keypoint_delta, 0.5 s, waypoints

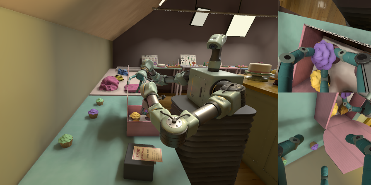R -15 289 1038, -38 64 -67, -19 -76 -62, 100, tips 0 -58 146, 50 29 147, -50 29 147. L 88 400 866, 12 79 61, 77 31 -55, 47, tips 0 30 146, 28 -16 146, -28 -17 146. Base. Camera 480, 1 30 95, 100 -4 0

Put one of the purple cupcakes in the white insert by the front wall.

R500500500501503503499497497t500500500i501500500m500500500 L500532500487496509510505492t500495498i493504497m508505497
